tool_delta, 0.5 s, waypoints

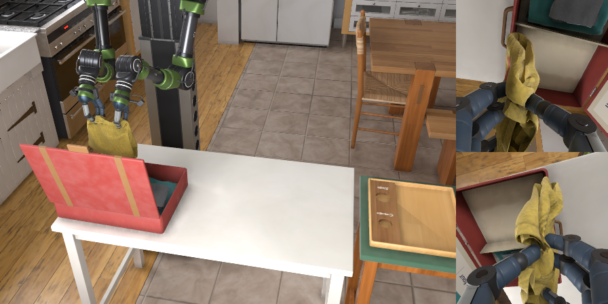R -529 951 1634, 13 98 -14, 35 9 93, 2, tips 0 2 142, 12 22 144, -12 20 147. L -430 951 1597, -21 98 -5, -10 -7 -99, 5, tips 0 -2 142, 12 -26 145, -12 -21 146. Base. Camera 1232, -1 56 83, 100 1 0

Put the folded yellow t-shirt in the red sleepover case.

R499462516501500500498t500521485i500485495m500473488 L497538516500500500495t500479485i500518494m500527489 B500500500
